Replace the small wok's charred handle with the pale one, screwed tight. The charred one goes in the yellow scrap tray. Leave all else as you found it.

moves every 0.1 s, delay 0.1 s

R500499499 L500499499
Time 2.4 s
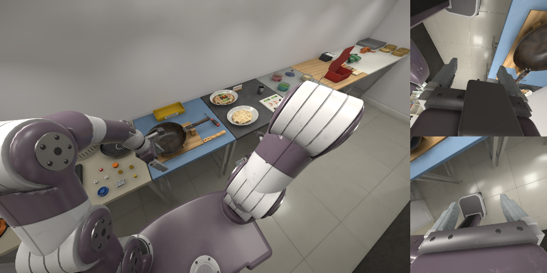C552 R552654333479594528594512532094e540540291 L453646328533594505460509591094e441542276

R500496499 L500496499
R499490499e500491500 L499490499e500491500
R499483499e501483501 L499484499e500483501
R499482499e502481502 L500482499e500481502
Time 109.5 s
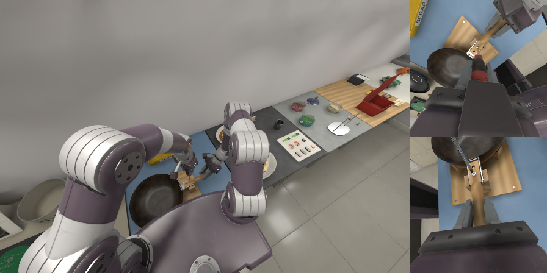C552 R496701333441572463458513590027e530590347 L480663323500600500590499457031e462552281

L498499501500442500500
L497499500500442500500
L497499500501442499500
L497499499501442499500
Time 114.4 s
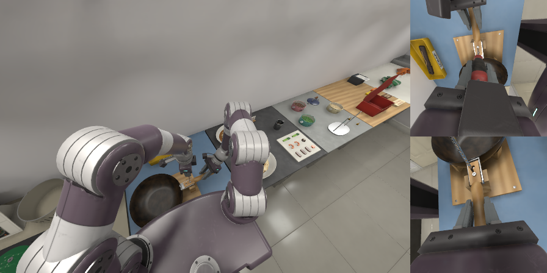C552 R496701333441572463458513590027e530590348 L480663322500600500525500403031e462552280

L500499501500442500500
L500500501500442499500
L499500501500442499500
L498499501500442499500
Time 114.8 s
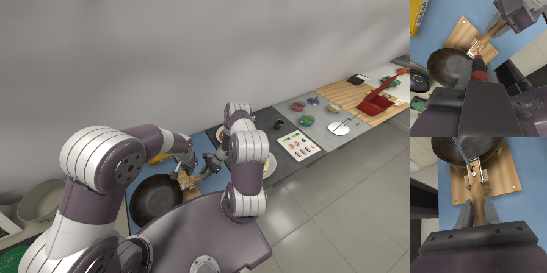C552 R496701333441572463458513590027e530590347 L480663323500600500590500457031e462552281

L497499501500442500500
L497499500500442500500
L497499500500442500500
L497499499500442499500
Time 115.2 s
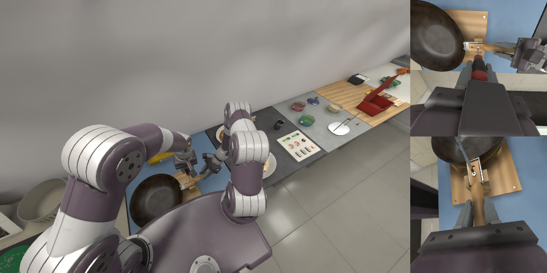C552 R496701333441572463458513590027e530590347 L479663324500600500591500541031e462553281

L497499498501442499500
L497499498501442500500
L497499497500446500500
L498499497500466500500
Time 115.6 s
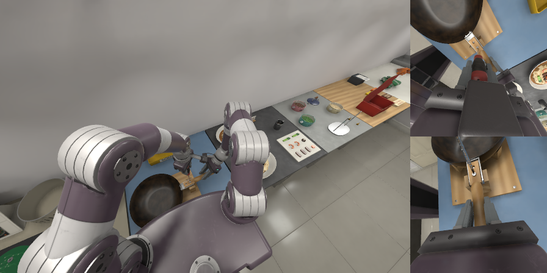C552 R496701333441572463458513590027e530590347 L478663324500600500527500596031e461552281

L499499498500488500500
hold
hold
L500505499500500500500
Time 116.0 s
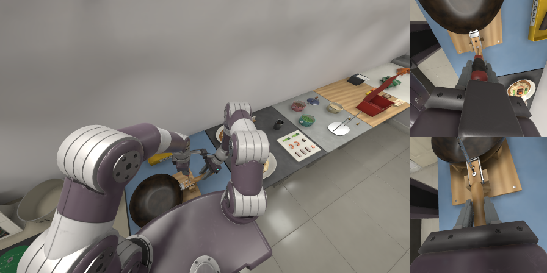C552 R496701333441572463458513590027e530590347 L478663324500600500497500600031e461552281

L500509499500504500500
L500507499500524500500
L501502500501546500500
L502502499501557500500
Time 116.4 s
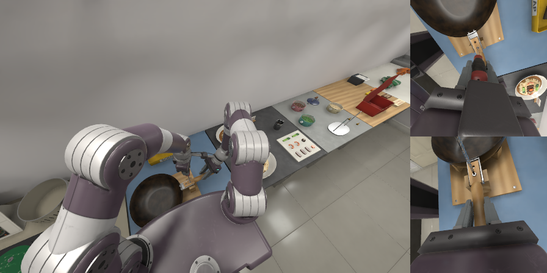C552 R496701333441572463458513590027e530590348 L478665324500600500521500598031e462554283

L502502499500559500500
L502502498500560500500
L502502497500560500500
L502502497500560500500
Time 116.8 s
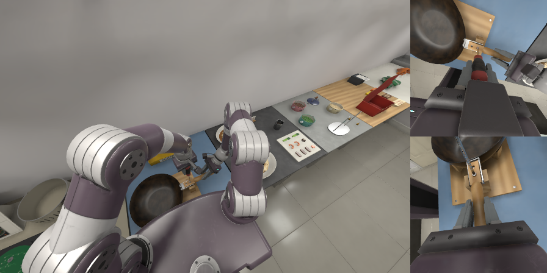C552 R496701333441572463458513590027e530590348 L479665324500600500589500546031e462554283

L502502496500559500500
L501503496500559500500
L500503495500559500500
L499502495500559500500
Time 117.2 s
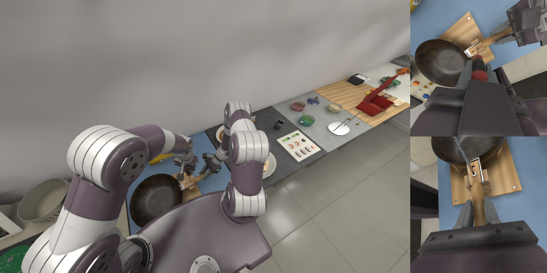C552 R496701333441572463458513590027e530590348 L480665324500600500592500461031e463554282

L499502495500559501500
L498502495500559501500
L497502495500559501500
L496502496500560501500
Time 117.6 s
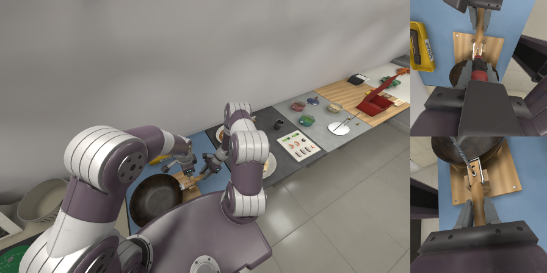C552 R496701333441572463458513590027e530590348 L480665322501600500529500404031e463553281

L496502497500560501500
L495502498500560501500
L495502498501559501500
L496502499501559501500
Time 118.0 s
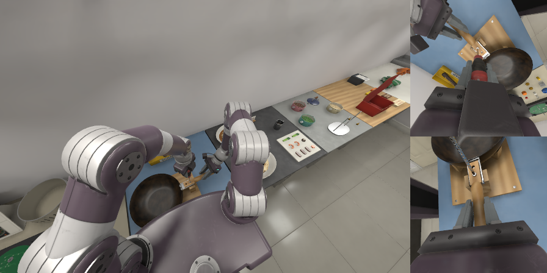C552 R496701333441572463458513590027e530590348 L479665322501600499444500417031e462553281

L496502499501559501500
L496503500501559501500
L496502501501555501500
L497497500500532501500
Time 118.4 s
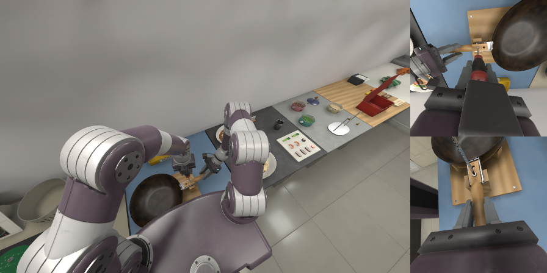C552 R496701333441572463458512590027e530590348 L478665322501600500401500489031e462553281

L499492499500504501500
L500492498501475500500
L501495496501453500500
L502498496500444500500
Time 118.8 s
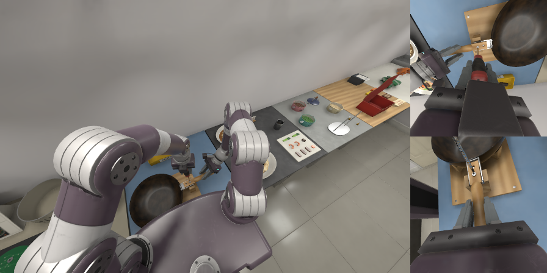C552 R496701333441572463458513590027e530590347 L478663322500600500402500480031e461552280

L502499498500443499500
L502500499500443499500
L502499499500442500500
L502499499500442500500
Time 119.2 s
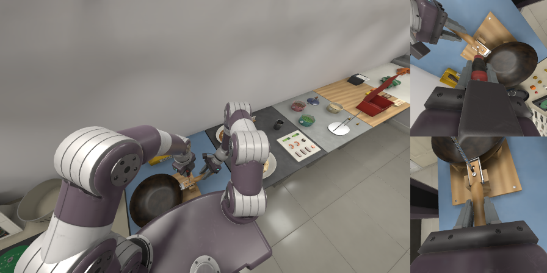C552 R496701333441572463458513590027e530590347 L479663321500600500451500413031e462552280

L502499499500442499500
L502499500500443499500
L501499501500442499500
L501499501500442500500
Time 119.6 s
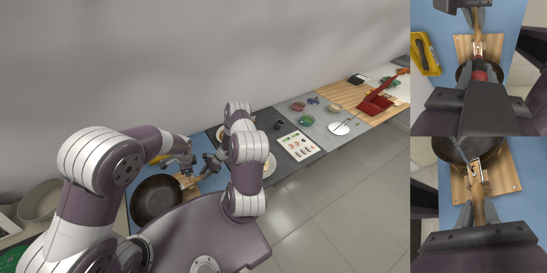C552 R496701333441572463458513590027e530590348 L480663322500600500535500406031e462552280

L500499501499442500500
L499499501500442499500
L499499501500442499500
L498499501500442500500
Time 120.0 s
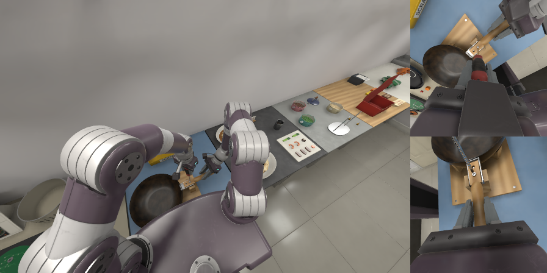C552 R496701333441572463458513590027e530590347 L480663323500600500594500466031e462552281

L497499501500442500500
L497499500501441499500
L497499500501442499500
L497499499500442500500
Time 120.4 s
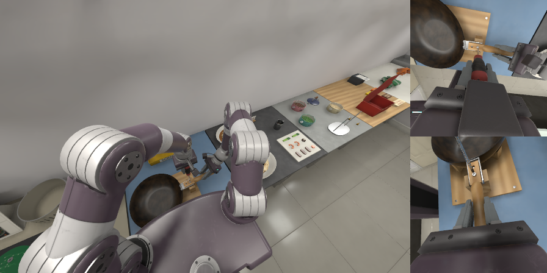C552 R496701333441572463458513590027e530590347 L479663324500600500586499551031e462553281

L497499498499442500500
L497499498500442499500
L497499498501446500500
L498499497500467500500
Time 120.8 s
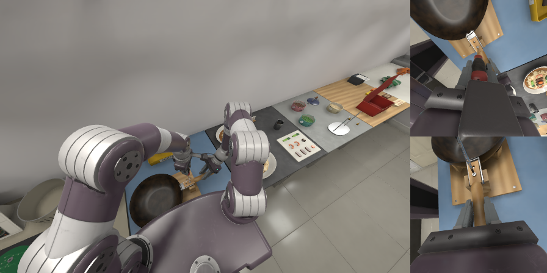C552 R496701333441572463458513590027e530590347 L478663324500600500517500599031e461553281

L499500498500488500500
hold
hold
L500504498
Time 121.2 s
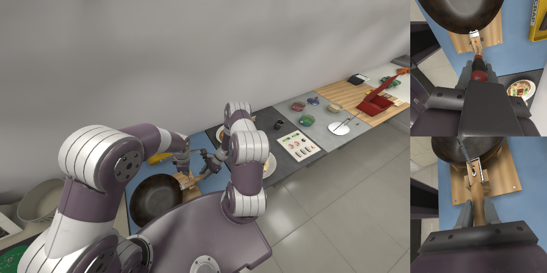C552 R496701333441572463458513590027e530590347 L477663324500600500497500600031e461553281

L500509498500504500500
L501507499500524500500
L501502500500546500500
L502502499500557500500
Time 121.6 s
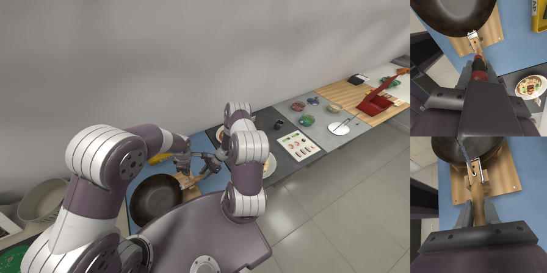C552 R496701333441572463458513590027e530590348 L478665324500600500521500598031e462554283

L502502499500559500500
L502502498500559500500
L502502497500560500500
L501502496500560500500
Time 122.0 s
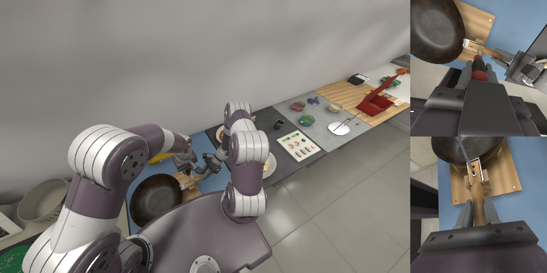C552 R496701333441572463458513590027e530590348 L479665324500600500588500547031e462554283

L501502496500560500500
L500502495500559500500
L500502495500559500500
L499502495500559501500
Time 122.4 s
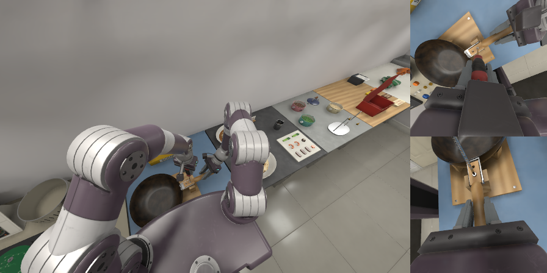C552 R496701333441572463458513590027e530590348 L480665323501600500592500461031e463554282

L499502495500559501500
L498502495500559501500
L497502496500560501500
L496502496500560501500
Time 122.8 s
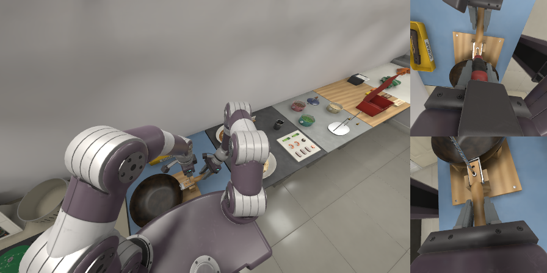C552 R496701333441572463458513590027e530590348 L480665322501600500529500404031e463553282

L496502497500559501500
L496502497501559501500
L495502498501559501500
L495502499501560501500
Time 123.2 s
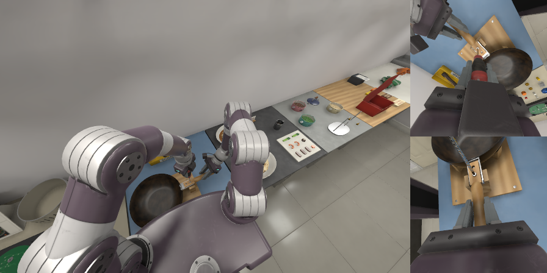C552 R496701333441572462458513590027e530590348 L479665321501600500444500417031e462553281

L496503499501560501500
L496503500501559501500
L496502500500555500500
L497497499500532500500
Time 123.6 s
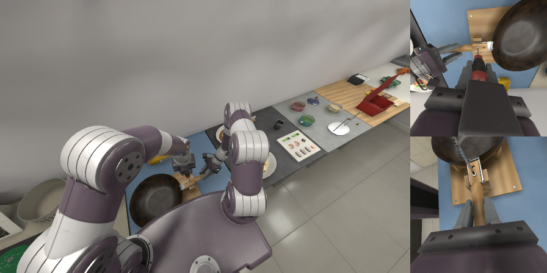C552 R496701333441572462458513590027e530590348 L478665322500600500401500489031e462553281

L498492498501504501500
L500492497500475501500
L502495497500453500500
L502498498500444499500
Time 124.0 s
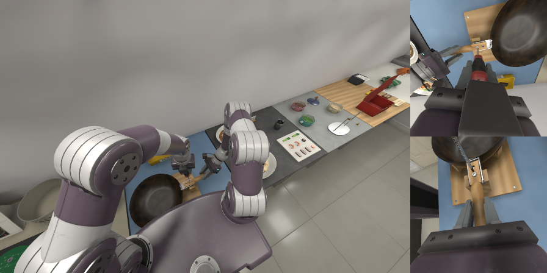C552 R496701333442572462458513590027e530590347 L478663321500600500402500481031e461552280

L502499498500443499500
L502500498500442500500
L502499498500442500500
L502499499500442500500
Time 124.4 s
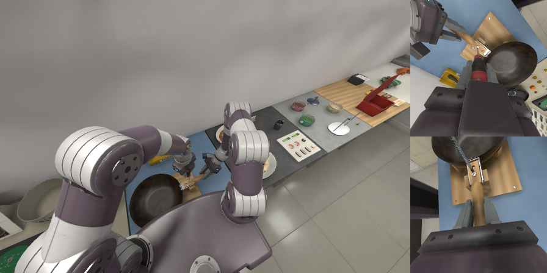C552 R496701333442572462458513590027e530590347 L479663321500600500451500413031e462552280

L502499500500442500500
L502499501500442499500
L501499501500442499500
L500499501500442499500
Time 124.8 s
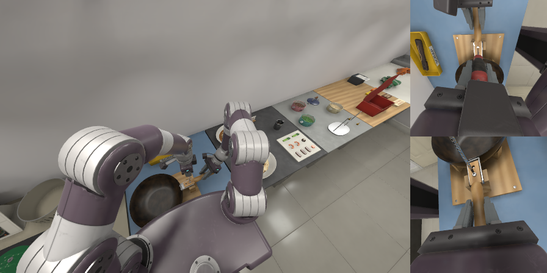C552 R496701333441572462458513590027e530590347 L480663322500600500536500407031e462552280

L500499500500443500500
L499499501500442500500
L499499501500442499500
L498499501500442499500
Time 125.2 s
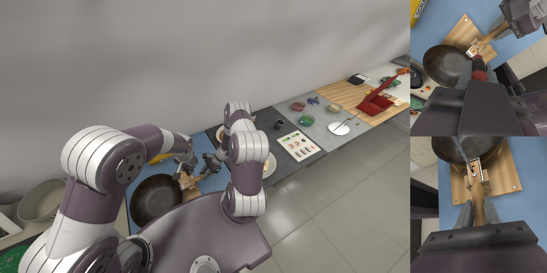C552 R496701333441572462458513590027e530590348 L480663323500600500594500466031e462553281

L497499500500442500500
L497499500500442500500
L497499500500441499500
L497499499500442499500
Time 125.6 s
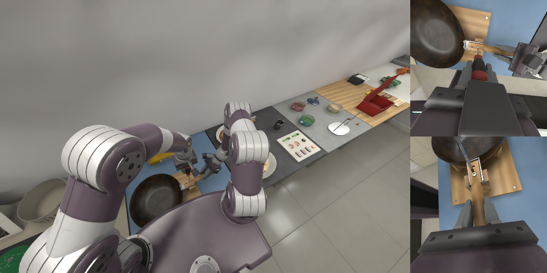C552 R496701333441572462458513590027e530590347 L479663324500600500586500551031e462553281

L497499498500442500500
L497499498500442500500
L497499498501447500500
L498500498501466500500
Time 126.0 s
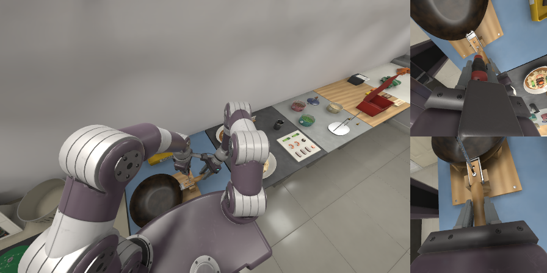C552 R496701333441572462458513590027e530590347 L478663324500600500517500599031e461553281

L499499498500488500500
hold
L500499498500500500500
hold
hold
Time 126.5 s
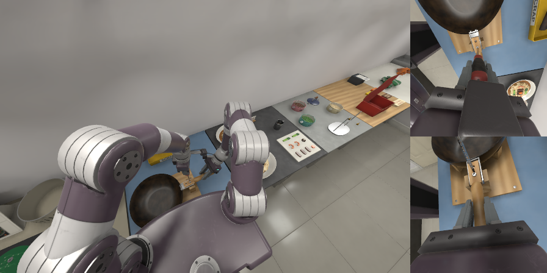C552 R496701333441572462458513590027e530590347 L478663324500600500497500600031e461552281

L499504498
L499510498500503500500
L500510499500518500500
L501507500500535500500
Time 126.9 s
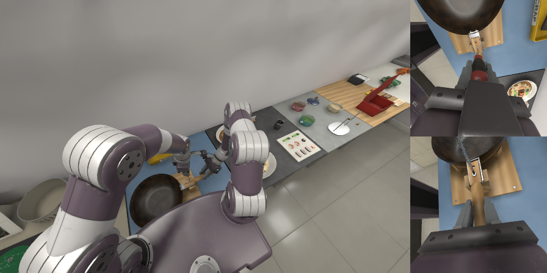C552 R496701333442572462458513590027e530590348 L478665324500600500499500600031e462554282

L501508499500544500500
L501508498501546500500
L501508498500546499500
L501508498500546500500
